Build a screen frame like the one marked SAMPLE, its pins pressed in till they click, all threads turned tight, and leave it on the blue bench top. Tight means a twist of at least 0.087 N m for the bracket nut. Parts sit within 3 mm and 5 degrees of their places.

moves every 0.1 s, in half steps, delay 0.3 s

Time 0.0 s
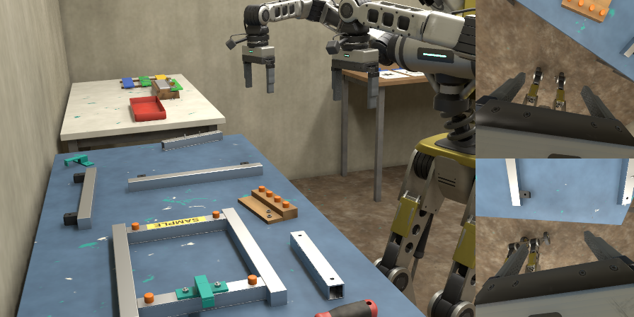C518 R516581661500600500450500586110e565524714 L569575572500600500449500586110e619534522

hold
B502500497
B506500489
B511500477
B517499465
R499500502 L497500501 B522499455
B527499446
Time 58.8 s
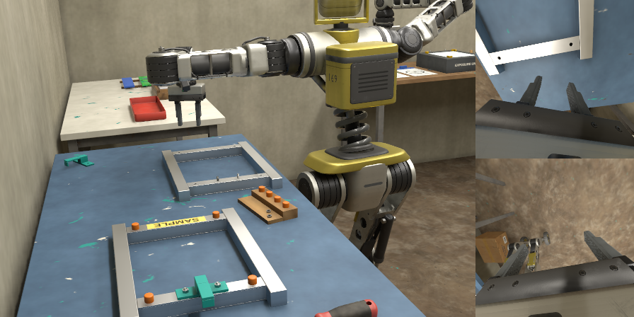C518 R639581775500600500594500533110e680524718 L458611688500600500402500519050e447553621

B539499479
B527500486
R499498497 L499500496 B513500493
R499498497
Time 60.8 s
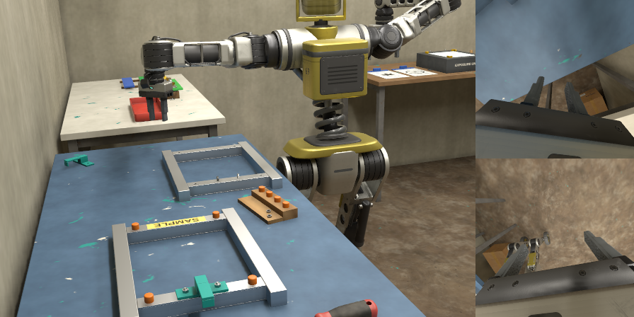C518 R644581795500600500597500523110e679524732 L425613706501600500413501550042e446549637

L395508428500524500500
L395510428500524500500
L397510429499524502500
L400508432499522502500
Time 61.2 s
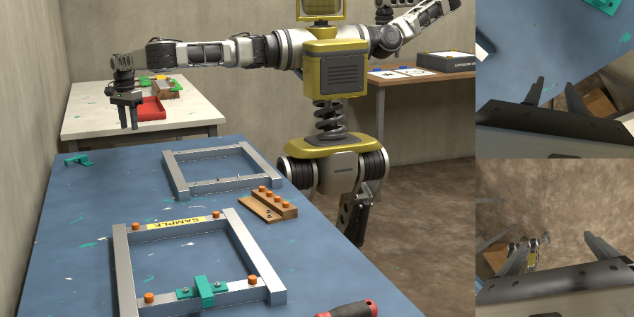C518 R644581795500600500597500523110e679524732 L402615690501600500423500564042e447550635

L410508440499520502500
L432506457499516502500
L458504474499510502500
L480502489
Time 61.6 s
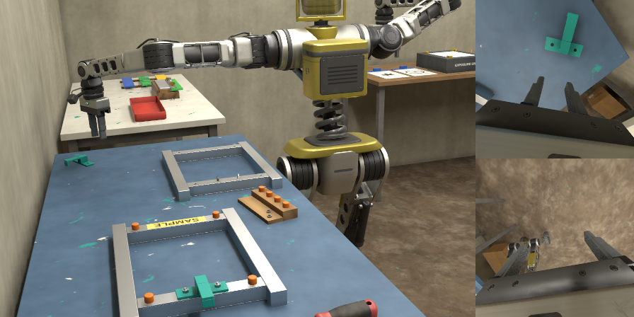C518 R644581795500600500597500523110e679524732 L381617674501600501434500575042e443551643

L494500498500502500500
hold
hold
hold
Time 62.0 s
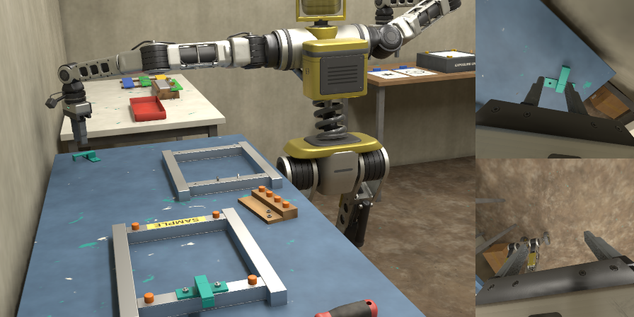C518 R644581795500600500597500523110e679524732 L373618669500600500439500579042e441552648

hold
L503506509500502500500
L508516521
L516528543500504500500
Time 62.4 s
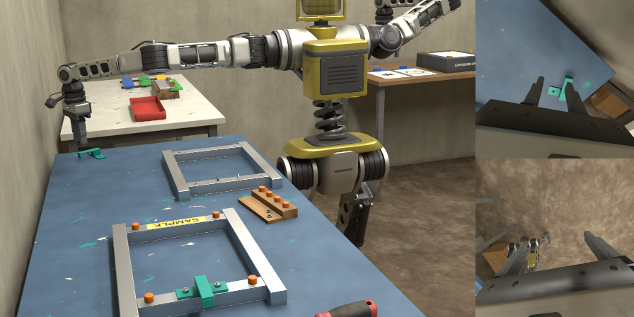C518 R644581795500600500597500523110e679524732 L373618669500600501439500580042e441552649

L520538557499506502500
L518546550500506500500
L512550533500504500500
L505544516500502500500
